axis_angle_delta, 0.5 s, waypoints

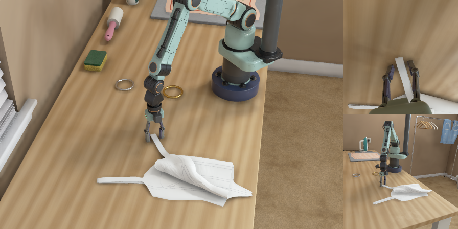R 391 72 16, 0 0 -100, -98 21 0, 35. Camera 1136 1229 1216, -45 -64 -63, -82 57 1

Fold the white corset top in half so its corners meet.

position: 0.3 0.1 0.5; rotation: -0.09 -0.32 0.94 1.1; gripper: 0.0
